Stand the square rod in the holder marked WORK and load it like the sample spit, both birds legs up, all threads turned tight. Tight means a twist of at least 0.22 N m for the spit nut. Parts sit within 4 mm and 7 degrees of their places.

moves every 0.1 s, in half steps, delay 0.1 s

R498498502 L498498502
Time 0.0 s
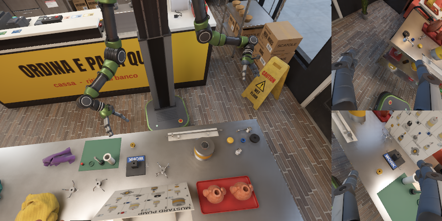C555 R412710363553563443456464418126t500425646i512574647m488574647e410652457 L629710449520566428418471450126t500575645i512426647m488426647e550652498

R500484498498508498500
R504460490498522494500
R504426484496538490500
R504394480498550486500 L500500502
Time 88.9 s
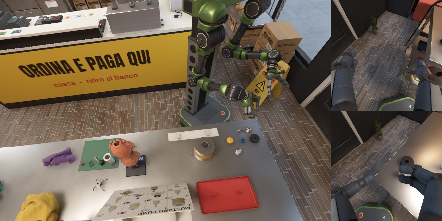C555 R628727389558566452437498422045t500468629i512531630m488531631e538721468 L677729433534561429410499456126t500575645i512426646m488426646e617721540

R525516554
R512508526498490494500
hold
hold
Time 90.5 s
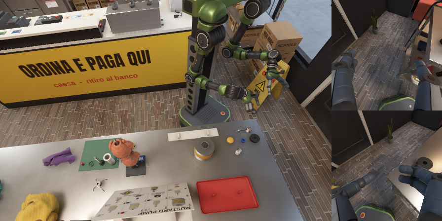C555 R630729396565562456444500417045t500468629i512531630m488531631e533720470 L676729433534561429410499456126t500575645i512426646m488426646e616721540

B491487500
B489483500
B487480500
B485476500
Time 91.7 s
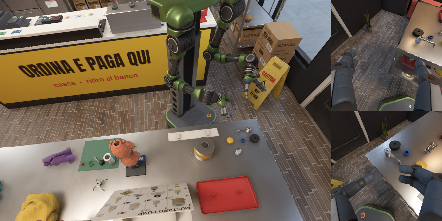C555 R585729390565562456444500417045t500468629i512531630m488531631e488720464 L631729427534561429410499456126t500575645i512426646m488426646e571721534

B467449500
B466447500
B465445499
B463443499
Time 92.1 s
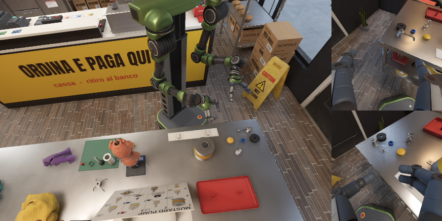C555 R558729386565562456444500417045t500468629i512531630m488531631e462720461 L604729423534561429410499456126t500575645i512426646m488426646e544721530

B462442500
B461440500
B460439500
B459438500
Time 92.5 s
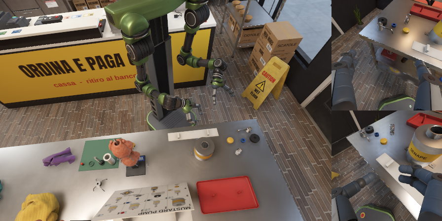C555 R528729382565562456444500417045t500468629i512531630m488531631e431720457 L574729419534561428410499457126t500575645i512426646m488426646e514721526

B459437500
B459436500
B459436500
B458436500
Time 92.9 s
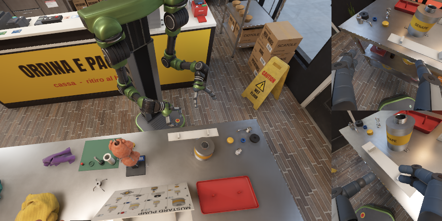C555 R495729377565562456444500417045t500468629i512531630m488531631e399720452 L541729415534561429410499456126t500575645i512426646m488426646e481721522

B458436500
B459437500
B459437500
B460438500
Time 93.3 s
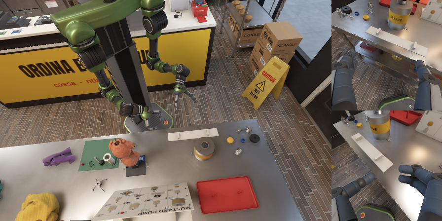C555 R463729373565562456444500417045t500468629i512531630m488531631e366720448 L509729410534561429410499456126t500575645i512426646m488426646e449721517

B460439500
B461440499
B462441499
B463443500
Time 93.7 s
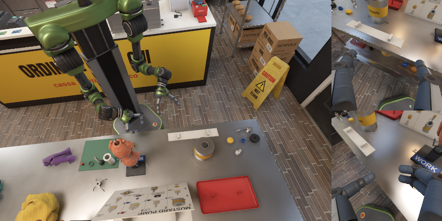C555 R428729368565562456444500417045t500468629i512531630m488531631e336720444 L474729405534561428410499457126t500575645i512426646m488426646e418721513

B464445500
B465447500
B467449500
B468451500
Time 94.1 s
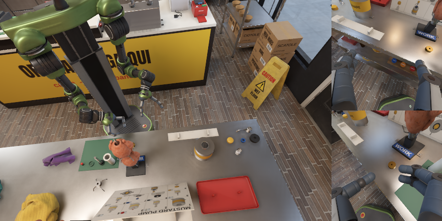C555 R405729365565562456444500417045t500468629i512531630m488531631e308720440 L450729402534561428410499457126t500575645i512426646m488426646e391721509

B470453500
B472456500
B474459500
B475463500
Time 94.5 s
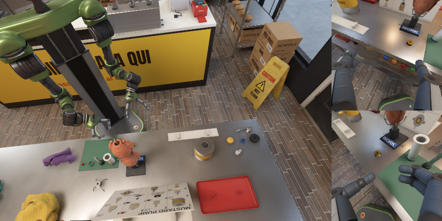C555 R382729362565562456444500417045t500468629i512531630m488531631e286720437 L428729399534561428410499457126t500575645i512426646m488426646e368721506

B477466500
B480469500
B482472500
B484475500
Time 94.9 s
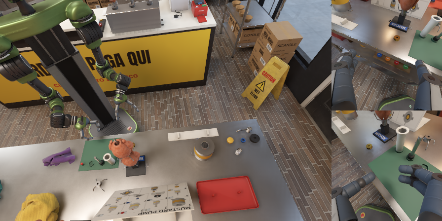C555 R364729360565562456444500417045t500468629i512531630m488531631e269720435 L410729397534561428410499457126t500575645i512426646m488426646e352721504

B486479500
B489483500
B491487500
B494490500
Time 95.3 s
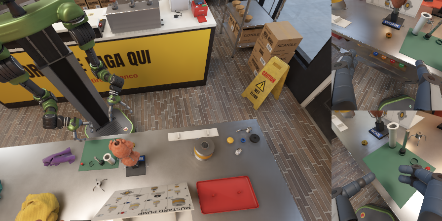C555 R356729358565562456444500417045t500468629i512531630m488531631e260720434 L402729396534561428410499457126t500575645i512426646m488426646e343721503

B496494500
hold
hold
hold
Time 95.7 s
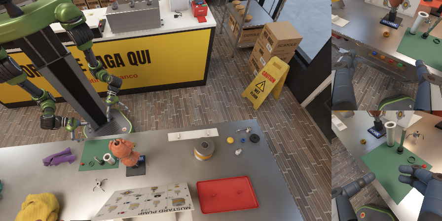C555 R355729358565562456444500417045t500468629i512531630m488531631e258720433 L401729396534561428410499457126t500575645i512426646m488426646e341721503

R517492470498494500500
R531484437496488498500
R550472399492478498500
R562464379490472498500
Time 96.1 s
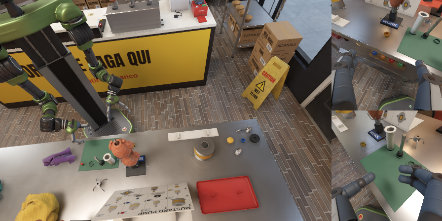C555 R359727350568560459449499414045t500468629i512531630m488531631e267723424 L401729396534561428410499457126t500575645i512426646m488426646e341721503

R568458367490470498500
R568460365490470498500
R566466363490470498500
R564476361488472498500
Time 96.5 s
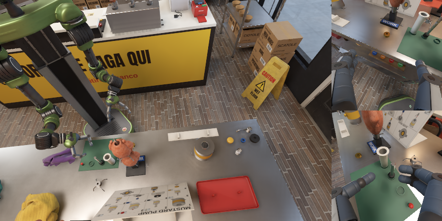C555 R371721326576557469466494406045t500468629i512531630m488531631e284722396 L401729396534561429410499457126t500575645i512426646m488426646e341721503

R562490359488472498500
R558506359488472498500
R554530367486470500500
R546552383486466504500
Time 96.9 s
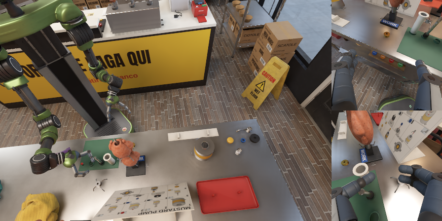C555 R383722299582554480486486402045t500468629i512531630m488531631e296710370 L401729396534561429410499457126t500575645i512426646m488426646e341721503

R533568421486466506500
R519570458488468506500
R508550488492478506500
R502524500
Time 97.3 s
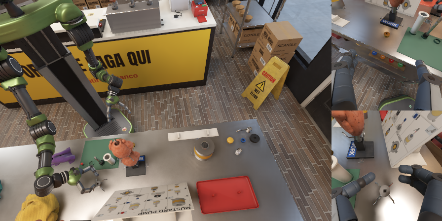C555 R387733291583555492504480402046t500468629i512531630m488531631e302699356 L401729395534561429410499457126t500575645i512426646m488426646e341721503

hold
hold
hold
hold
hold
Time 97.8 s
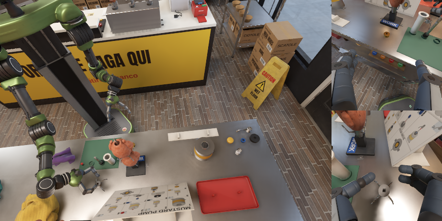C555 R387733291582556492504479402046t500468629i512531630m488531631e303698356 L401729396534561428410499457126t500575645i512426646m488426646e341721503

R488522502t500501500i500499500m500499500
R478546502502502500500
R474562502
R480562502
R488558502
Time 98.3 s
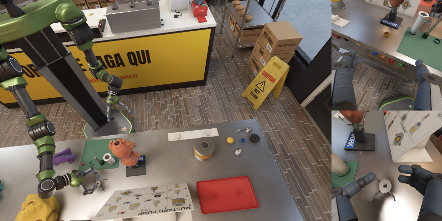C555 R383741291582556492503480402044t500469630i512530630m488530631e301699356 L401729396534561428410499457126t500575645i512426646m488426646e341721503

R494552502
R496534502
R498516502
hold
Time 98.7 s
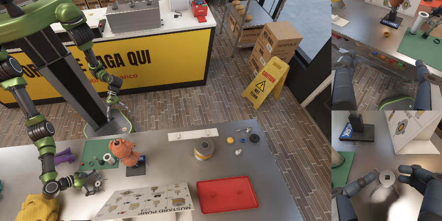C555 R382750291582556492503480402044t500469630i512530630m488530631e301698355 L401729396534561429410499457126t500575645i512426646m488426646e341721503

Rt500504500i500496500m500496500
Rt500505500i500490500m500495500
Rt500505500i500495500m500495500
Rt500505500i500495500m500495500
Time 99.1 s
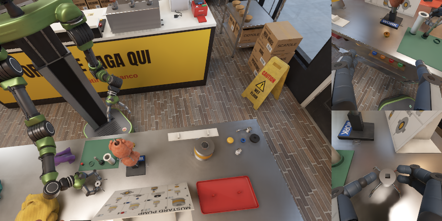C555 R382750291582556492503480402036t500473629i512525631m488526631e301698355 L401729396534561428410499457126t500575645i512426646m488426646e341721503

Rt500505500i500496500m500495500
Rt500502499i500498499m500499499
Rt500508496i500494498m500494498
Rt500514491i500490495m500489495
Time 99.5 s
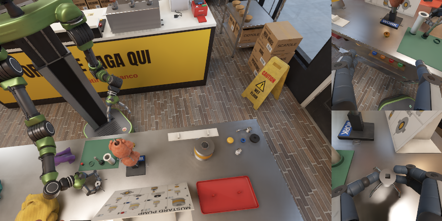C555 R382750291582556492503480402026t500478629i512520630m488523630e301698355 L401729396534561428410499457126t500575645i512426646m488426646e341721503

R500494502t500515491i500489495m500487494
R500472502t500512495i500492497m500486495
R500448502500500498500t500507498i500495498m500488496
R500430502t500505500i500497499m500490497
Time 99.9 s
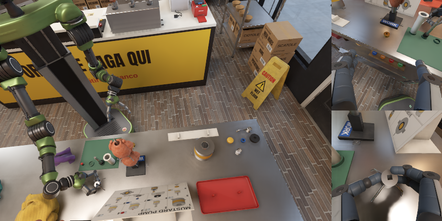C555 R383746291582556491503480402019t500483626i512515629m488523631e301699356 L401729396534561429410499457126t500575645i512426646m488426646e341721503

R498432502t500502501i500499499m500491497
R498452502t500499502i500502500m500494498
R498476502500500500500t500498501i500503500m500495498
Rt500499501i500503501m500496498
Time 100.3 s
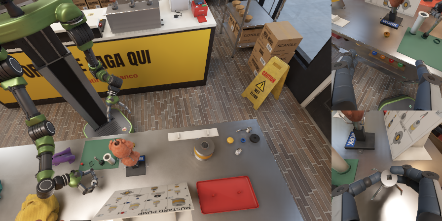C555 R382738291583556491503480402022t500481629i512516629m488523631e300700357 L401729396534561428410499457126t500575645i512426646m488426646e341721503

hold
hold
R510464508500512500500m500496499
R520428514500524500500
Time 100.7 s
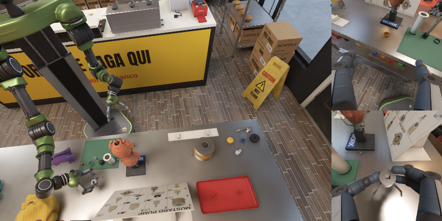C555 R383736291582556490502481402024t500479630i512518630m488522630e300700357 L401729395534561429410499457126t500575645i512426646m488426646e341721503

R526388524500538500500
R525366534500548502500m500497499
R523352544502554504500
R521348548502556504500m500498499
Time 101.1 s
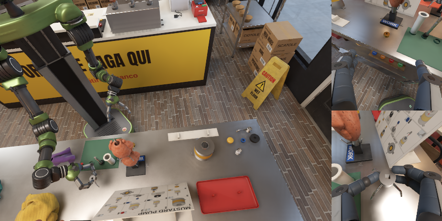C555 R387716295576558469476480405024t500478630i512518630m488522631e300707367 L401729396534561428410499457126t500575645i512426646m488426646e341721503

R521348552500556502500t500501499
R521350556500554500500i500501501
R525352558498554500500
R527354560496552498500t500502499m500497499
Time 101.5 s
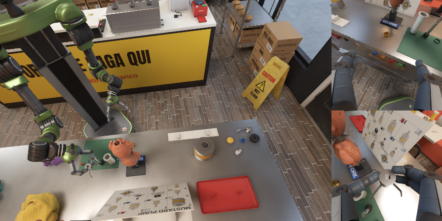C555 R390693302563559449451480415025t500478629i512518630m488522631e306707372 L401729396534561429410499457126t500575645i512426646m488426646e341721503

R533356563494554496500t500503499i500499500
R539360565496556496500i500499499m500496499
R551366569498558494500
R565374571500560494500
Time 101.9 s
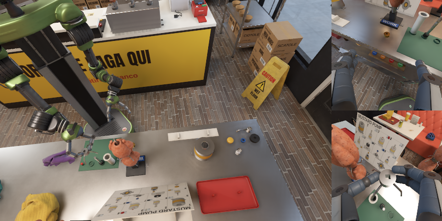C555 R397666314541556428423479440024t500479629i512517630m488522631e322700375 L401729396534561429410499457126t500575645i512426646m488426646e341721503

R587392572502562496500t500501500m500497499
R605412570504562498500i500501501
R623442564504560498500
R631470554502554500500t500501500m500498499
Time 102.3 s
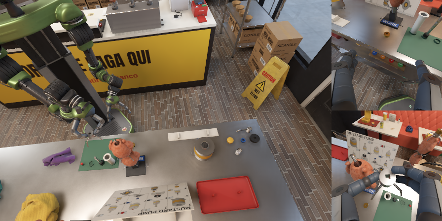C555 R411651323517557420407481467024t500479630i512518630m488522631e344684384 L401729396534561429410499457126t500575645i512426646m488426646e341721503

R617496538498540500500i500501500
R594512522496528502500
R554514509
R522510500
